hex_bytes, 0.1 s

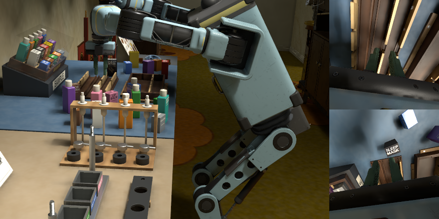R -240 370 2053, -1 100 1, 100 1 -2, 24. L -237 455 1844, 1 100 0, 100 -1 -3, 24. Base. Camera 525, 1 31 95, 100 -4 0

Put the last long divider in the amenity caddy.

800800800800800800C7C8046FF801800800800C7A800800800
